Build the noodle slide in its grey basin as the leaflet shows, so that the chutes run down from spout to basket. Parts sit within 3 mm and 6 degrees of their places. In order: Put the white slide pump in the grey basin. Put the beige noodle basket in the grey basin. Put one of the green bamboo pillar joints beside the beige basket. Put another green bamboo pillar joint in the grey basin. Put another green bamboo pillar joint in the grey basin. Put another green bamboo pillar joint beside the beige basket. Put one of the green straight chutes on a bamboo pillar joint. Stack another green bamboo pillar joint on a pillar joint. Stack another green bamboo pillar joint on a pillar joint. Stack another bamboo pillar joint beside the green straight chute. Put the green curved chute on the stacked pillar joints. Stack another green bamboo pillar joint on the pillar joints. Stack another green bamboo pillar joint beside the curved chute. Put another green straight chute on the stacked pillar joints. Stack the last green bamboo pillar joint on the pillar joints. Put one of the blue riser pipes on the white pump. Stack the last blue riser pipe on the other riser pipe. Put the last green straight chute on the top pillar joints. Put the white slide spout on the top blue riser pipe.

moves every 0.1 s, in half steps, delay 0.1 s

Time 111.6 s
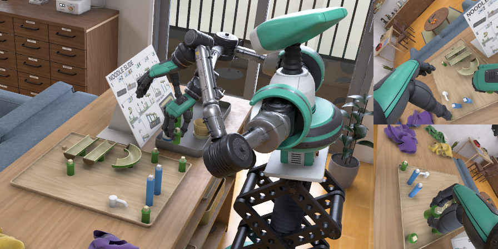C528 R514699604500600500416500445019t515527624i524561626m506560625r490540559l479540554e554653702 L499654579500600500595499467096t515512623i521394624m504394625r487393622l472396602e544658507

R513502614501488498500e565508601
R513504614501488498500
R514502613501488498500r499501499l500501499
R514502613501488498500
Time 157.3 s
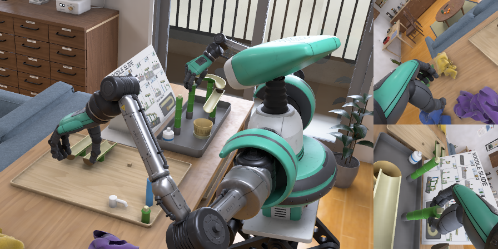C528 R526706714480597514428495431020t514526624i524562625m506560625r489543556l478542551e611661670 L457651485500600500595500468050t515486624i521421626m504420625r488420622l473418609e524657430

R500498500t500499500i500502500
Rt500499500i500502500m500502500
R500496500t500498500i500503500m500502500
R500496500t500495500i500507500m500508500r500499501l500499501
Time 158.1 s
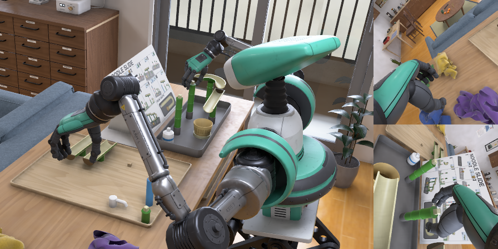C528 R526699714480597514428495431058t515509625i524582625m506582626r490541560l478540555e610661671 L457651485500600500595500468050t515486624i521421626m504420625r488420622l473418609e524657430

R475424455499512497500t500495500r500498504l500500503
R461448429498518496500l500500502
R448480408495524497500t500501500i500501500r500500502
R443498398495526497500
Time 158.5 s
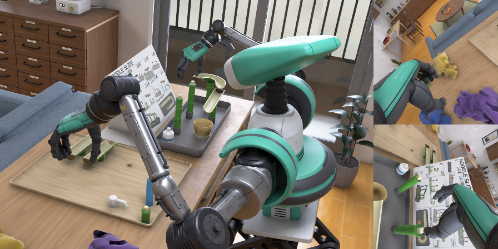C528 R520689703483598515421496438070t515504625i524588625m506589626r490539564l478539558e612659670 L457651485500600500595500468050t515486624i521421626m504420625r488420622l473418609e524657430

R444500396495526497500r500501501l501500501
R443498398495526497500r500501501
R443500398494526498500r500501501
R443500398494526498500
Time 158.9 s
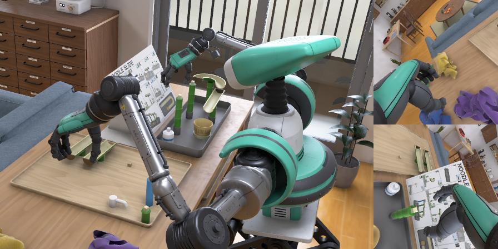C528 R506689678490599514410497457069t515505624i524589625m506589626r490540565l479539560e612659670 L457651485500600500595500468050t515486624i521421626m504420625r488420622l473418609e524657430

R443500398494526498500
R437500403494526498500
R429500408494528498500e425510508
R418500417494528498500
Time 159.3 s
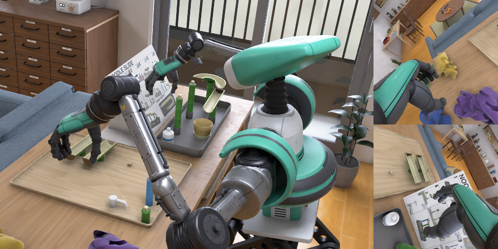C528 R493689658495599512403498476069t515505624i524589625m506589626r490540566l479539560e599662672 L457651485500600500595500468050t515486624i521421626m504420625r488420622l473418609e524657430

R409500428494528498500
R401502439493528500500
R397500449493528500500
R394500454493526500500
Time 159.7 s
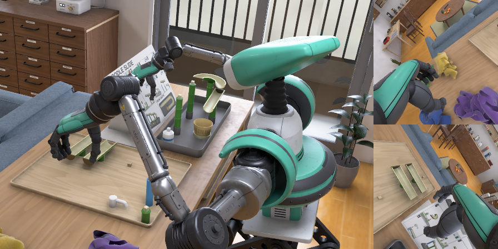C528 R473689644499600508400499496069t515505624i524589625m506589626r490540566l479539560e575664669 L457651485500600500595500468050t515486624i521421626m504420625r488420622l473418609e524658430

R394502454496526499500
R394504454496526499500
R394502454494528501500e400488434
R396506455494528501500e404484424
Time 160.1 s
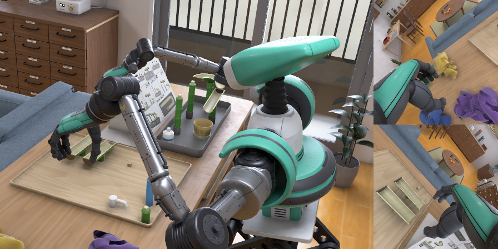C528 R453689635501600505401500513069t515505624i524589625m506589626r490540566l479539560e557664661 L457651485500600500595500468050t515486624i521421626m504420625r488420622l473418609e524658430

R399514457494526501500e415488418
R413546464494522501500
R431572471496518502500
R459600485
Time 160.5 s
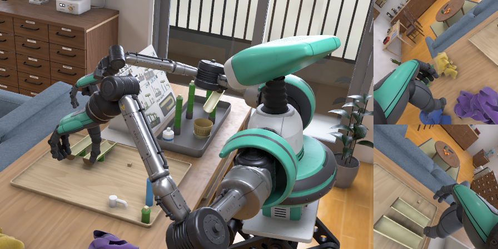C528 R431697625501600500405501532069t515505624i524589625m506589626r490540566l479539560e535663640 L457651485500600500595500468050t515486624i521421626m504420625r488420622l473418609e524657430

R485610497501504503500
R499602504
R503578502
R502544501
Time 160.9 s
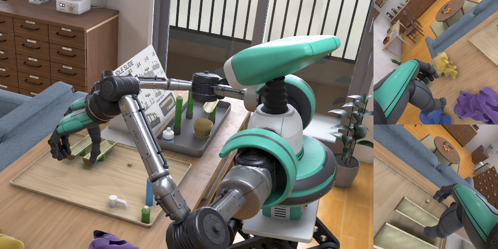C528 R429718625500600500406500533069t515505624i524589625m506589626r490540566l479539560e535672639 L457651485500600500595500468050t515486624i521421626m504420625r488420622l473418609e524657430

hold
hold
hold
R502512504t500502500i500497500m500497500
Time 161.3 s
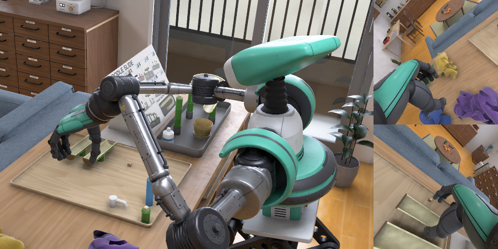C528 R429720625500600500406500533069t515505624i524589625m506589626r490540566l479539560e535673638 L457651485500600500595500468050t515486624i521421626m504420625r488420622l473418609e524657430

R501528506t500505500i500495500m500495500e502504501
R502542504498500499500i500495500
R501544503t500504500i500495500m500495500
R502542501t500504500i500495500m500495500
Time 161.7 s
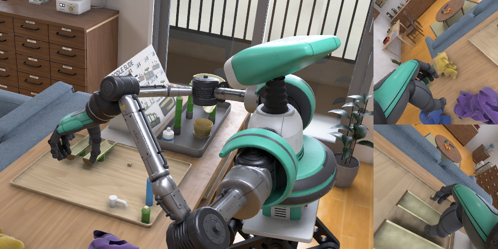C528 R429726625501600500406501533060t515509624i524584625m506584626r490540566l479539560e535674638 L457651485500600500595500468050t515486624i521421626m504420625r488420622l473418609e524657430

R502532501t500504500i500495500m500495500
R500516500t500504500i500495500m500495500
Rt500504500i500495500m500494500
Rt500504500i500495500m500494500
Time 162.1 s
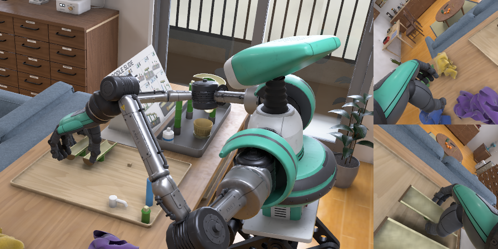C528 R429732625500600499406501533048t515514624i524577625m506577626r490540566l479539560e535678637 L457651485500600500595500468050t515486624i521421626m504420625r488420622l473418609e524657430

Rt500504500i500495500m500494500
Rt500504500i500495500m500494500
Rt500504500i500495500m500494500
R500494500t500505500i500495500m500499500
